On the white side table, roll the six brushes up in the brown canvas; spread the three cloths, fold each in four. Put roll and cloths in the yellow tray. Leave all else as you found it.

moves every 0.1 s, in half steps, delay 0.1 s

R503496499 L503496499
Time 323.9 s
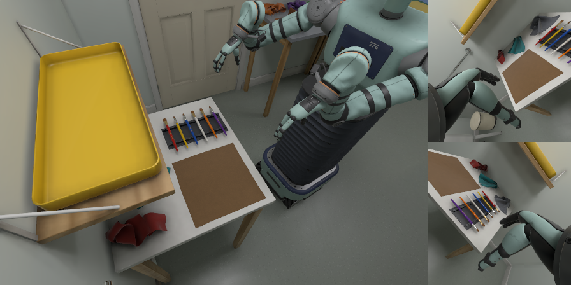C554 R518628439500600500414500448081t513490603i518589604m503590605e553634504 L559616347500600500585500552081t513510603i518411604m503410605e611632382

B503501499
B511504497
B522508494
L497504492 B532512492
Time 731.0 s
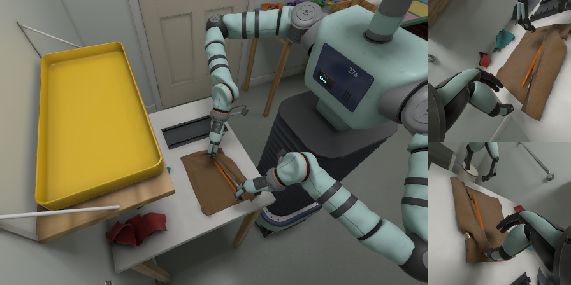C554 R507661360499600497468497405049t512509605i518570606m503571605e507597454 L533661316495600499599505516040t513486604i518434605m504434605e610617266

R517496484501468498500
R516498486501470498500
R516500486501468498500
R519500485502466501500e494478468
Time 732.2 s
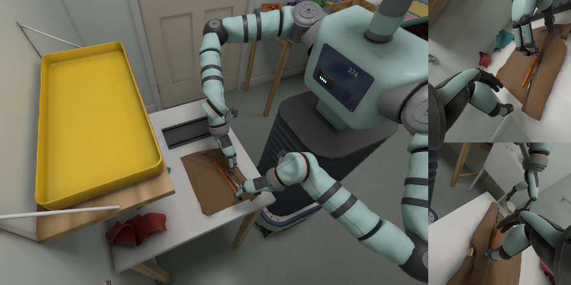C554 R518663349500600499542499409049t512509605i518570606m503571605e506594439 L533661316495600499599505516040t513486604i518434605m504434605e610617266

R511506492502478501500
R511506492502484501500
R509506496500490500500
R505506498500494500500
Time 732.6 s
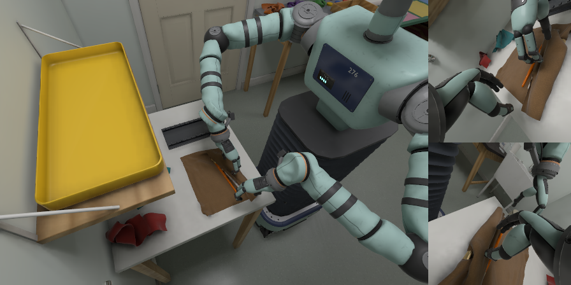C554 R520665347500600500555500417049t512509605i518570606m503571605e506598434 L533661316495600499599505516040t513486604i518434605m504434605e610617266

R503508499500496500500
R503510499
R504510500
R504512502
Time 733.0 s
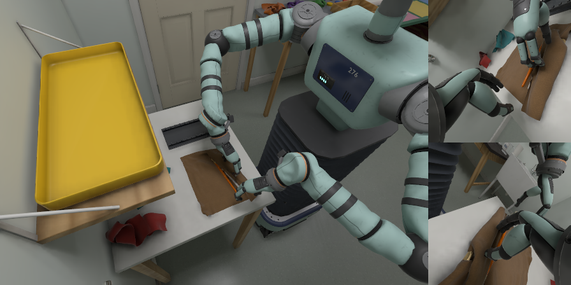C554 R520668346501600500558500418049t512509605i518570606m503571605e507600433 L533661316495600499599505516040t513486604i518434605m504434605e610617266

R502512501
R502510501
R502508501
R502504501
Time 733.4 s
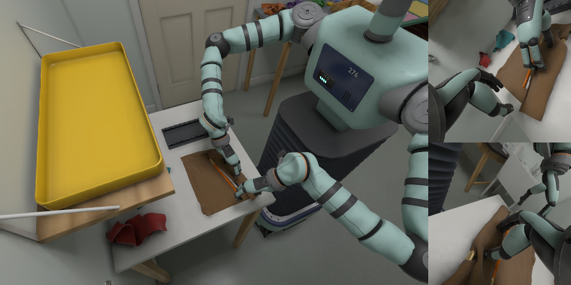C554 R520671346501600500557500418049t512509605i518570606m503571605e508602432 L533661316495600499599505516040t513486604i518434605m504434605e610617266

hold
hold
R501500503
hold
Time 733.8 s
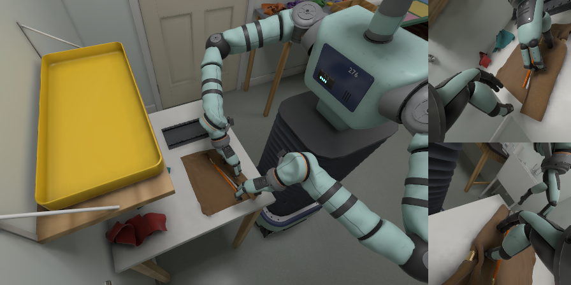C554 R520671346501600500557500418049t512509605i518570606m503570605e508603432 L533661316495600499599505516040t513486604i518434605m504434605e610617266

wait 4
Rm500501501
Rt500504500i500497500m500497501
Rt500506500i500496500m500495501
Ri500496500m500495500
Rt500504500i500495500m500495500
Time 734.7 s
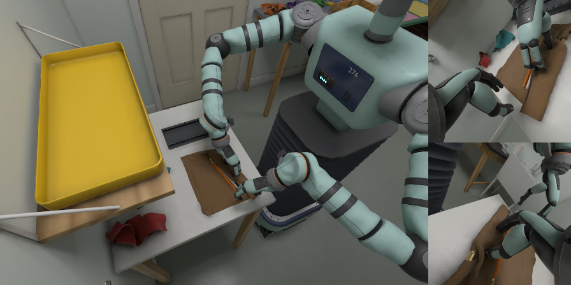C554 R520671346501600500557499418043t512512605i518567606m503568605e508603432 L533661316495600499599505516040t513486604i518434605m504434605e610617266

Rt500504500i500495500m500495500
Rt500504500i500494500m500495500
Rt500504500i500494500m500495500
Rt500505500i500494500m500495500
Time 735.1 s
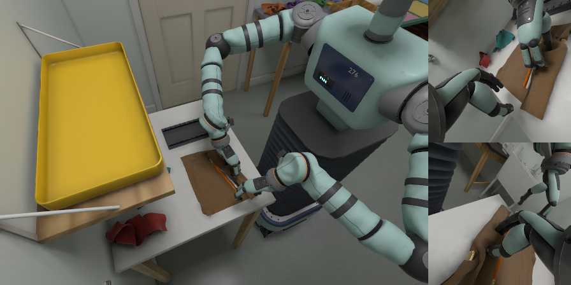C554 R520671346501600500557499418033t512516605i518561606m503563605e508603432 L533661316495600499599505516040t513486604i518434605m504434605e610617266

Ri500493500m500495500
Rt500505500i500493500
Rt500505500i500493500m500496501
Rt500506499i500492499m500496500
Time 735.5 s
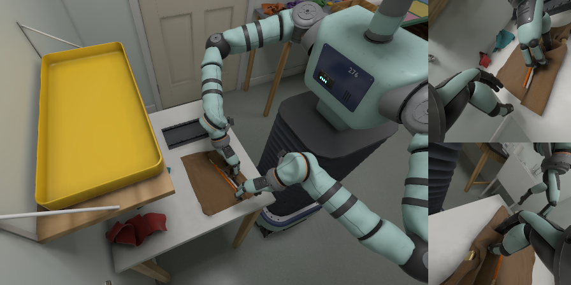C554 R520671346501600500557500418024t512520605i518555606m503558605e508603432 L533661316495600499599505516040t513486604i518434605m504434605e610617266

Rt500506499i500492499m500495500
R501502503t500505500i500493500m500495500
Ri500494500m500496500
Rt500503500i500494499m500496500
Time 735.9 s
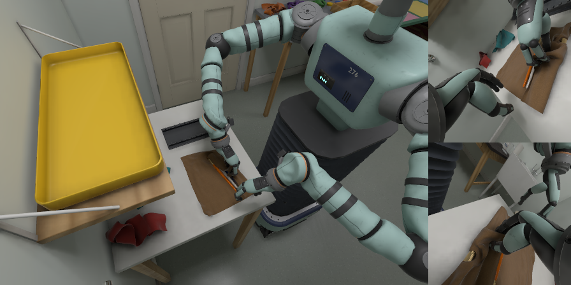C554 R520671346501600500557500418011t512526604i518547606m503552605e508603432 L533661316495600499599505516040t513486604i518434605m504434605e610617266

Rt500505500i500493498m500496500
Rt500506500m500496501
Rm500496500
Rt500506499i499498499m500495500
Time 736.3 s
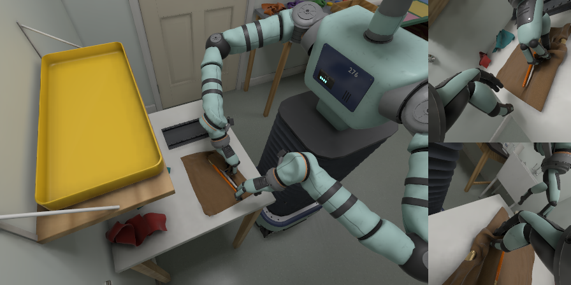C554 R520671346500600500557500418002t512529605i518540605m504548605e508603432 L533661316495600499599505516040t513486604i518434605m504434605e610617266

Rt500507499m500495500
Rt501504499m500495500
Rt501502499i500500501m500495500
Ri500501501m500495500
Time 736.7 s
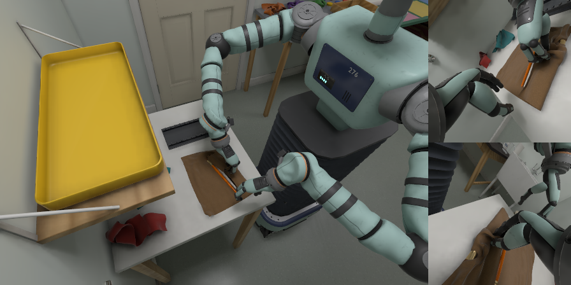C554 R520671346500600500557500418000t512531605i518542605m503542606e508603432 L533661316495600499599505516040t513486604i518434605m504434605e610617266

Rt501508498i500498499m500499499
Rt501513496i499494497m500499498
Rt502517494i499491496m500498497
hold
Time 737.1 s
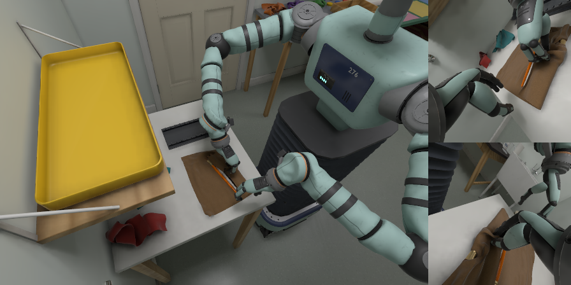C554 R520671346500600500557500418000t512533605i518543605m503541605e508603432 L533661316495600499599505516040t513486604i518434605m504434605e610617266

hold
hold
hold
hold
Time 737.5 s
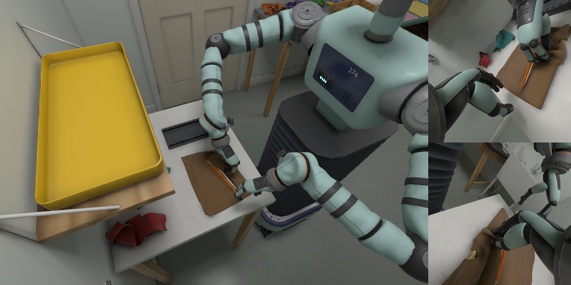C554 R520671346500600500557500418000t513533604i519543605m503541604e508603432 L533661316495600499599505516040t513486604i518434605m504434605e610617266

Ri498491496
hold
hold
hold
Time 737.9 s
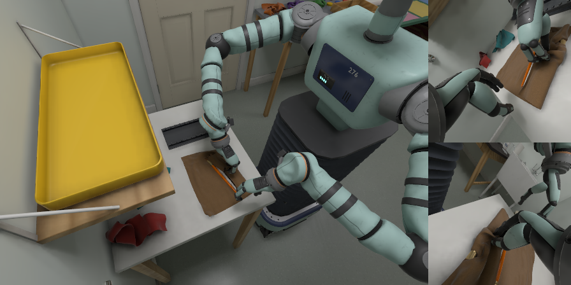C554 R520671346501600500557500418000t512533604i518543605m503541604e508603432 L533661316495600499599505516040t513486604i518434605m504434605e610617266

R503496504
R503492504
R504488502
R505486503
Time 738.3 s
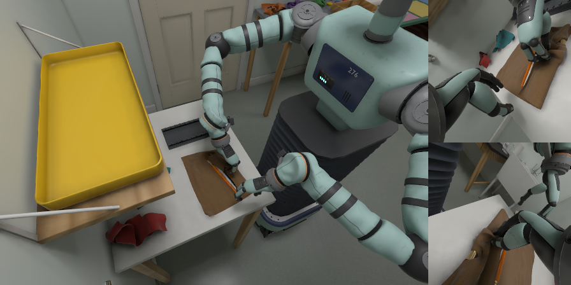C554 R521671346501600500557500418000t512533604i518543605m503541604e508603433 L533661316495600499599505516040t513486604i518434605m504434605e610617266

R505484503
R504484502
R503486504e497488496
R503490504
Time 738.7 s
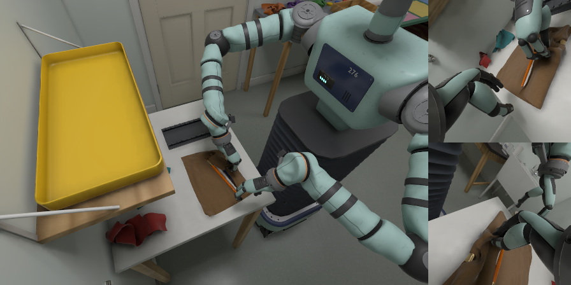C554 R521668347500600500557500418000t512533604i518543605m503541604e507601433 L533661316495600499599505516040t513486604i518434605m504434605e610617266

hold
R502496501
hold
hold
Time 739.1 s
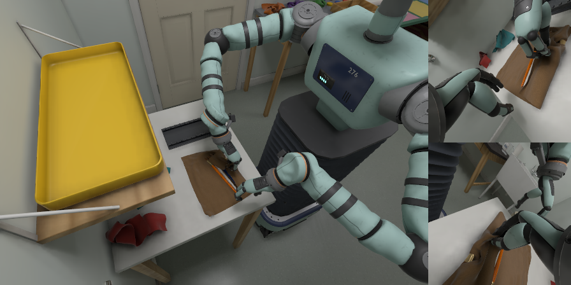C554 R521667347500600500557500418000t512533604i518543605m503541604e507599433 L533661316495600499599505516040t513486604i518434605m504434605e610617266

hold
hold
hold
hold
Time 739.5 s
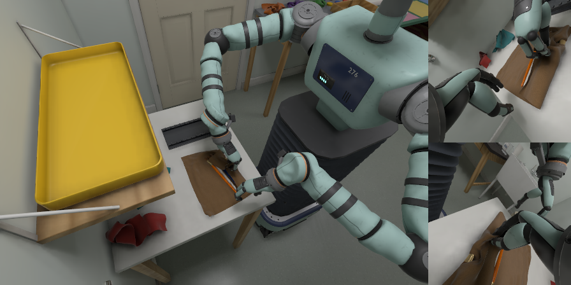C554 R521667347501600500557500418000t512533604i518543605m503541604e507599433 L533661316495600499599505516040t513486604i518434605m504434605e610617266

R504494504
R510490507
R513488509
R517488511
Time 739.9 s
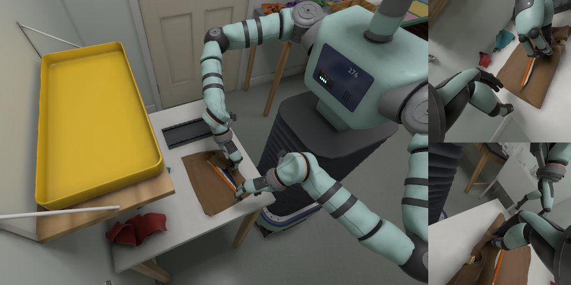C554 R523666348501600500557500418000t512533604i518543605m503541604e507598434 L533661316495600499599505516040t513486604i518434605m504434605e610617266

R519490512
R519494512
R521496513
R522498513
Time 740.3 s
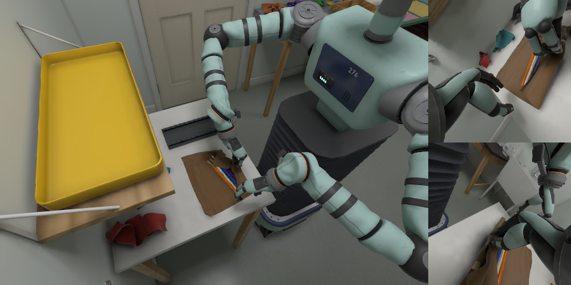C554 R526665350500600500557500418000t512533604i518543605m503541604e506597435 L533661316495600499599505516040t513486604i518434605m504434605e610617266

R522500513
R521502515
R520502514
R521504513
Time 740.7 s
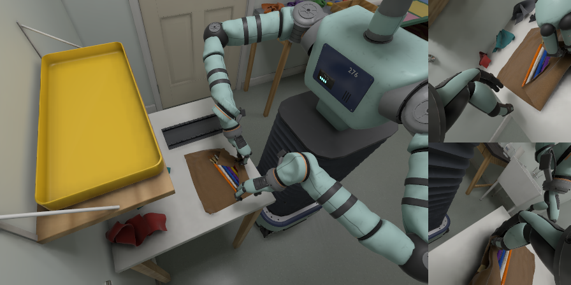C554 R531666352500600500557500418000t512533604i518543605m503541604e506596437 L533661316495600499599505516040t513486604i518434605m504434605e610617266

R519506512
R517506511
R515508510
R515510510
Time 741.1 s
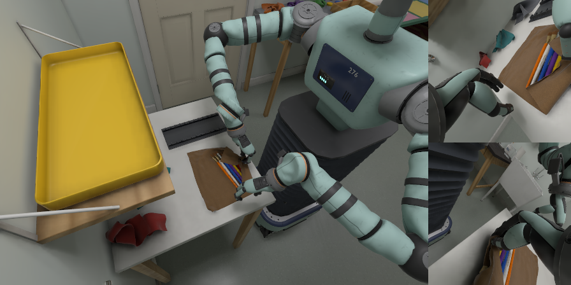C554 R534668355500600500557500418000t512533604i518543605m503541604e506597439 L533661316495600499599505516040t513486604i518434605m504434605e610617266

R513508506
R509506504
hold
hold
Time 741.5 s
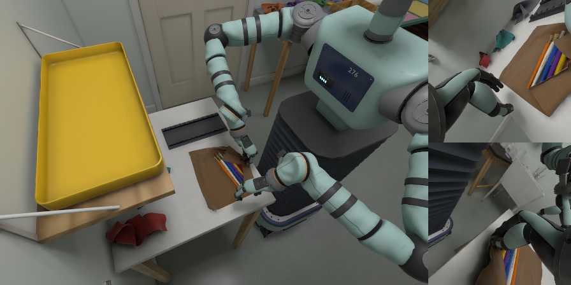C554 R536670356501600500557500418000t512533604i518543605m503541604e506598439 L533661316495600499599505516040t513486604i518434605m504434605e610617266

hold
R501496503 L499496506504508500500t500499500i500501500
R501492503 L496498512508516497500t500495500i500505500m500504500
R499490502 L496498513511522496500
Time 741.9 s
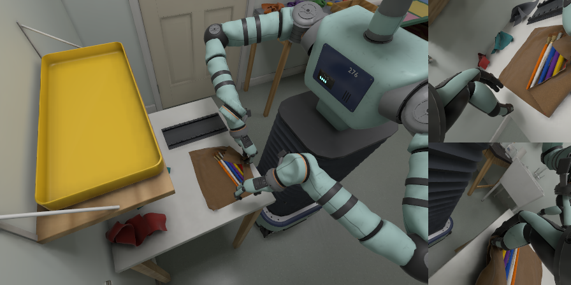C554 R536670356501600500557500418000t512533604i518543605m503541604e506598439 L532661317496600502599504512039t513486604i518435605m504434605e610617266

R497490501 L492498516513526497500i500505500m500504500
R497488501 L491498518513528496500t500497500i500504500m500504500
R496488503 L491498522516530495500t500497500i500504500m500504500
R496488503 L490498524515530496500t500497500i500504500m500504500
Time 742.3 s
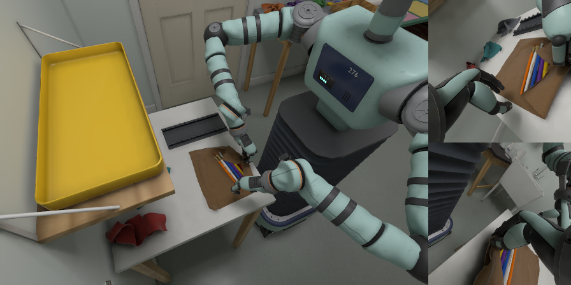C554 R535668356501600500557500418000t512533604i518543605m503541604e506597439 L531662321501599511600500492029t513481604i518441605m504439605e610614265

R497488501 L490498524515530496500t500497500i500504500m500504500
R499488502 L490498524515526496500t500497500i500504500m500504500
R499490502 L488498523513522497500t500497500i500504500m500504500
L490500524508516497500t500497500i500504500m500504500
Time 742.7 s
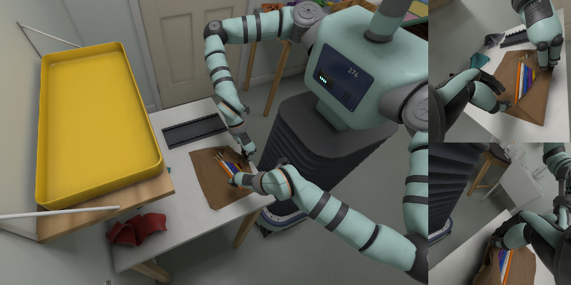C554 R534666356500600500557500418000t512533604i518543605m503541604e506596440 L528662326507597522596500471021t513478604i518446605m504444605e606612265

R501494503 L493502523505510498500t500496500i500505500m500504500
L495504524i500505500m500504500
L496506525t499496500i500505500m500504500
R502498501 L498510526t499496500i500505500m500504500
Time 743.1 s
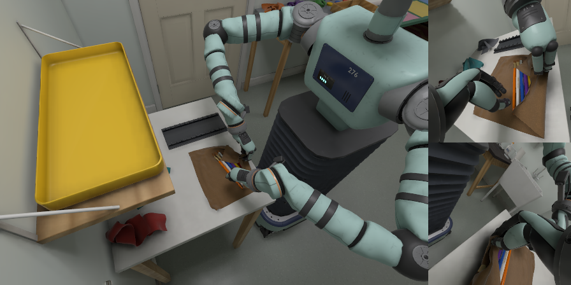C554 R534665356501600500557500418000t512533604i518543605m503541604e506595440 L526663332510596524593500464012t513474604i518451605m504449605e602613267

L500512527i500505500m500504500
L503514526t500496500i500505500m500504500
L504516524t500496500m500504500
L504512520t500496500m500504500
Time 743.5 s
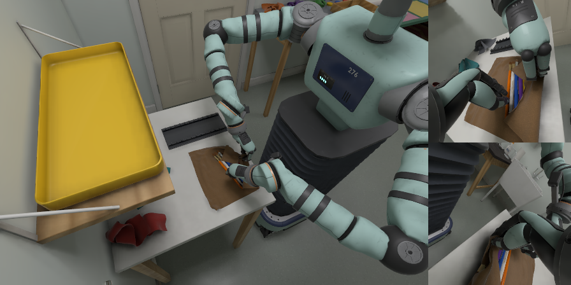C554 R534665356501600500557500418000t512533604i518543605m503541604e506595440 L526667337510596524594499465003t513470604i518456606m504454605e600617270

L504508515t500496500m500504500
Lt500496500
Lm499500500
L502496501t501496499i500504499m500501500
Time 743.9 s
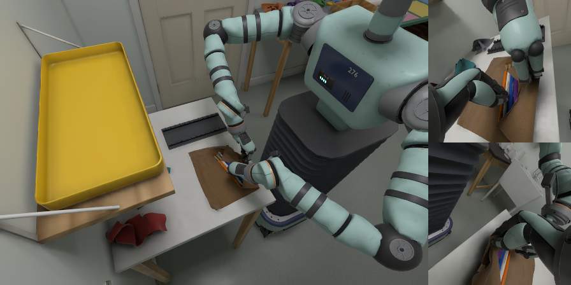C554 R534665356501600500557500418000t512533604i518543605m503541604e506595440 L526669339510596524594499465000t512466605i518457606m503458605e599619272

Lt501491497i499507498m500503499
L502496501t501489496i499509497
R501498503 L504490497t501495497i499503498m500499499
R498498504 L504484496t501505499i500491501m500491500
R496500504 L505480494t501512500i501487500m500488500
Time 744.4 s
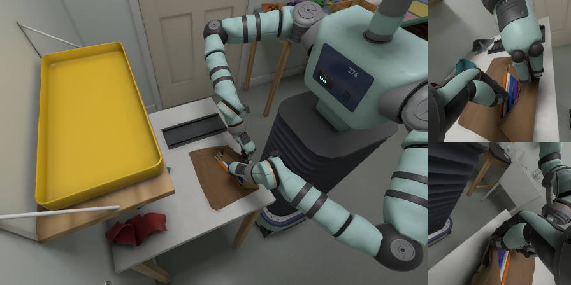C554 R534665356501600500557500418000t512533604i518543605m503541604e506596440 L527668339510597524594500465000t512464604i518459605m503459605e599619271

R493500505 L507480490t501512501i500487500m500488501
R493500505 L508482488i500492500
R496500504 L507486490
R496500504 L507492490500498500500
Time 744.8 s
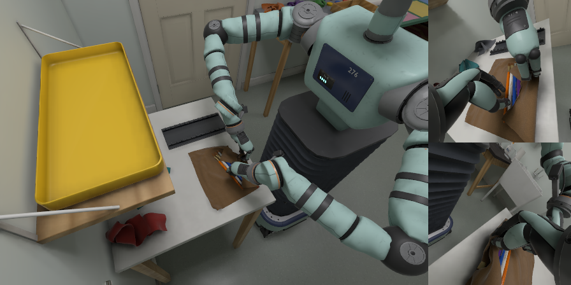C554 R533666357501600500557500418000t512533604i518543605m503541604e506596441 L528665337509597524594500465017t513475604i518445605m503446605e601616269

R496500504 L510496489497496501500
R497500505 L512496490496490500500
R497500505 L513496488496484500500
R497500505 L514496489496480500500
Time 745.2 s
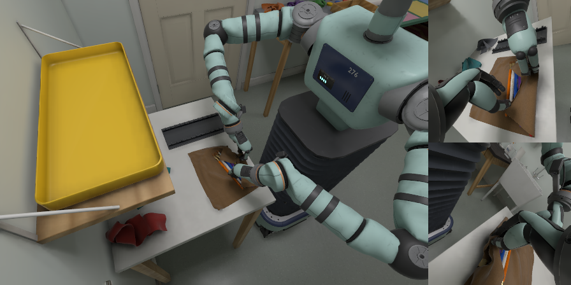C554 R531667358501600500557500418000t512533604i518543605m503541604e506596442 L529664334508597523595499469020t513477604i518445605m503445605e603615268

R497500505 L517498488494478499500
R497500505 L519498489492476498500
R497500505 L518498491490472497500
R497500505 L518498491489470499500
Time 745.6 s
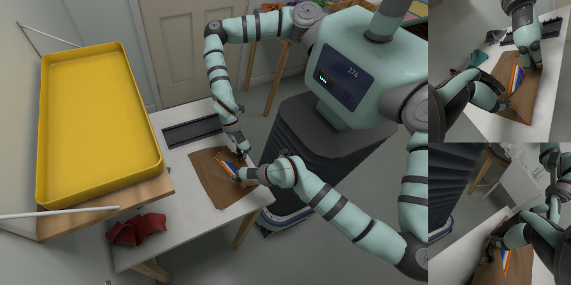C554 R530667358501600500557500418000t512533604i518543605m503541604e506597443 L532664331505598520599498485020t513477604i518445605m503445605e606616267

R497500505 L518496491489468499500
R498500504 L520496492489466499500
R498500504 L520498492489466499500e494510508
R498500504 L520498492489468499500
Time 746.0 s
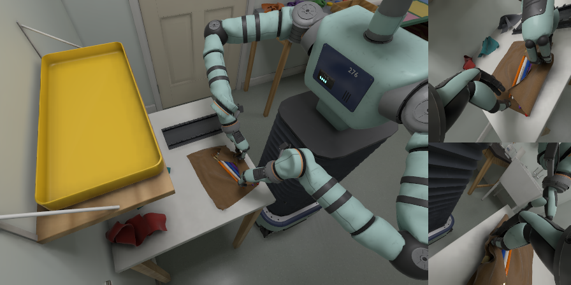C554 R529668359501600500557500418000t512533604i518543605m503541604e506597444 L536664329502599513599497510020t513477604i518445605m503445605e607619268

R498500504 L517496493489468499500
R500500504 L516496495491470500500
R500498504 L514498494492472498500
R498498504 L513498496492476498500
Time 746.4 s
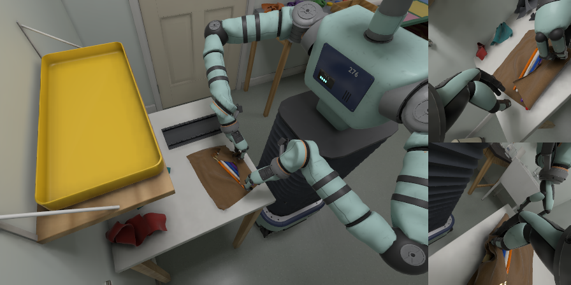C554 R529669360501600500557500418000t512533604i518543605m503541604e506598445 L540664326499600507594498534020t513477604i518445605m503445605e606623270

L513498497492478498500
R501498503 L512498499492482498500
L509498500494486499500
L505498498
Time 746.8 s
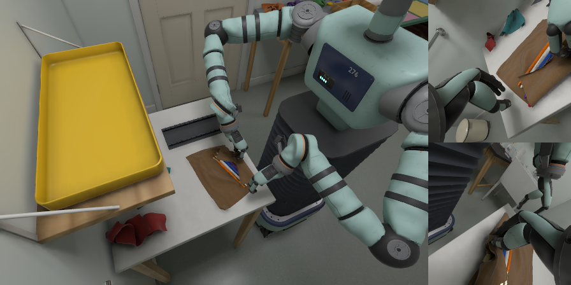C554 R528669360501600500557500418000t512533604i518543605m503541604e506598445 L542664325500600501587500550020t513477604i518445605m503445605e604626274

hold
hold
hold
L501498503503506499500t500495500i500506500m500505500
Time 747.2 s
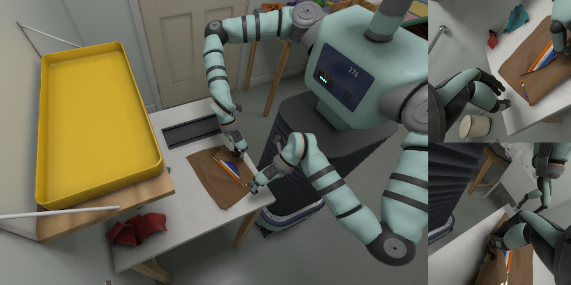C554 R528669360501600500557500418000t512533604i518543605m503541604e506598445 L543664325500600500585500553020t513477604i518445605m503445605e603627275

L500498504504514500500
L499496506505520503500i500506500m500505500
L499496506506522501500t500496500i500506500m500506500
L499498506508526502500t500496500i500506500m500505500
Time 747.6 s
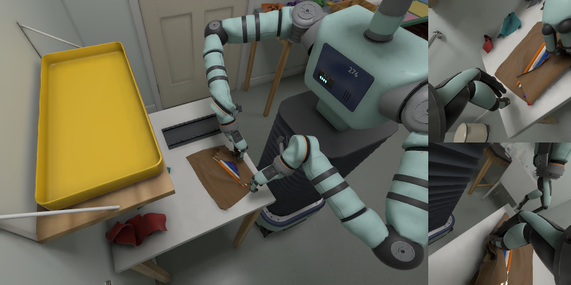C554 R528669360501600500557500418000t512533604i518543605m503541604e506598445 L542664326500600503591499543010t513472604i518451606m503450605e605625273

L497500505508528502500t499496500i500507500m500506500
L497500505509530500500t499496500m500506499
L498500508511532501500t500496500e514472480
L498500508511532501500t500495500
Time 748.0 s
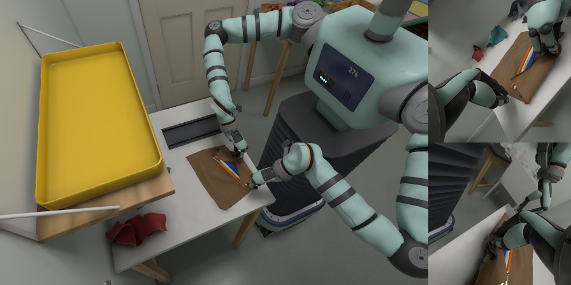C554 R528669360501600500557500418000t512533604i518543605m503541604e506598445 L541664327501600509598497521000t512468604i518457606m503457605e609621269

L496500507511532501500t500497500i500501500m501500500
L496500509511532501500t501495499i499504499m500501500
L497500510511532501500t501490496i499508497m500503499
L497500510511530501500t501491496i499507497
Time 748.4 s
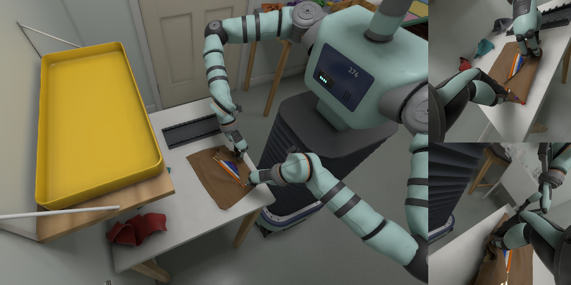C554 R528669360501600500557500418000t512533604i518543605m503541604e506598445 L541665329504599516600497496000t513466605i518457606m504458605e611616265

L496500509508528502500t501497499i500503499m500501500
L496502507508526502500t501497499i500503499
L497502510508522502500
L497502510506518501500
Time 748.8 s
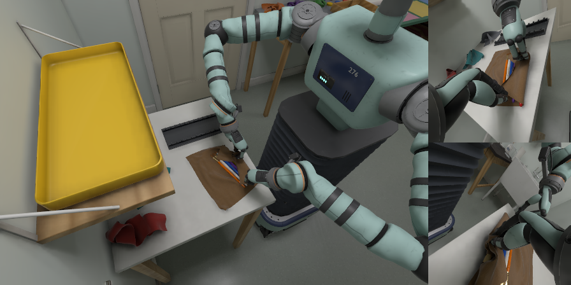C554 R528669360501600500557500418000t512533604i518543605m503541604e506598445 L539666331507597522597499475000t512465604i518458606m503459605e611613264

L498502508504516500500
L498502508504512500500
L498502508503506499500
L498504508
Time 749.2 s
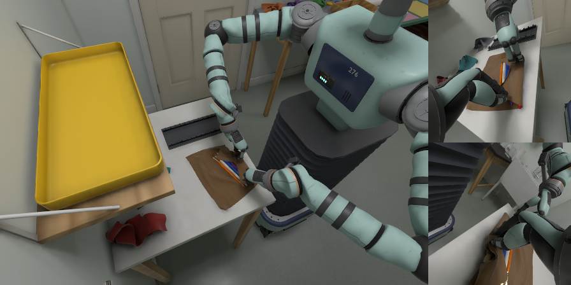C554 R528669360501600500557500418000t512533604i518543605m503541604e506598445 L539667333509597524594500465000t512465604i518458606m503459605e610612264

L498506508
L498508508
L498510508
L500510509
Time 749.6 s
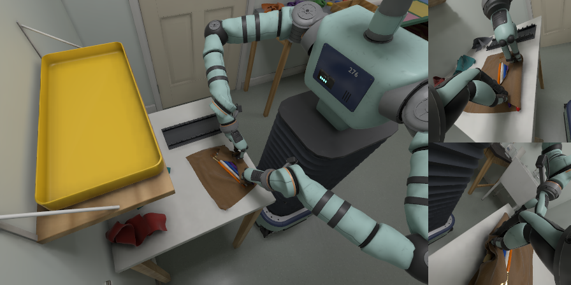C554 R528669360501600500557500418000t512533604i518543605m503541604e506598445 L538669334510597524594500465000t512465604i518458606m503459605e609614265

L501510507t501497499
L500508504
L500504504t501496499i499505498m500501499
L501500503t501492497i499508497m500503499
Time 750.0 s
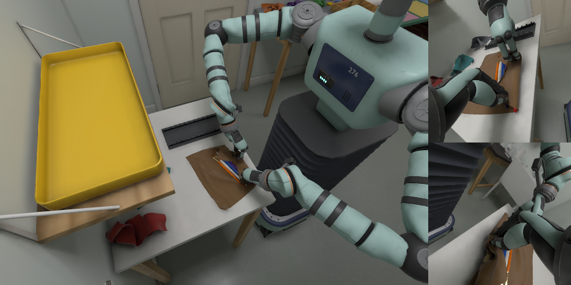C554 R528669360501600500557500418000t512533604i518543605m503541604e506598445 L538672335509597524594500465000t512466604i518458605m503459605e608616266

Lt502487495i499511496m500504499
Lt502486495m501504499
hold
Lt502487495
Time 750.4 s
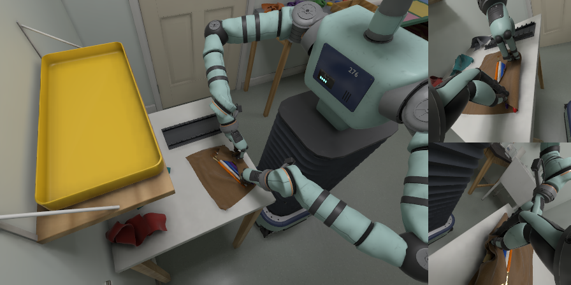C554 R528669360501600500557500418000t512533604i518543605m503541604e506598445 L538672335509597524594500465000t512464604i520461605m504461605e608616266

Lm500504498
hold
hold
R503498499498500499500
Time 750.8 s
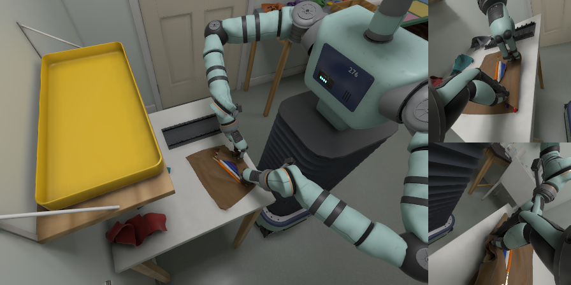C554 R528669360501600500557500418000t512533604i518543605m503541604e506598445 L538672335509597524594500465000t513463604i521461605m504461605e608616266

R504498496496500498500
R506496492495500497500
R508494488493500496500
R511496487491500496500e502510496
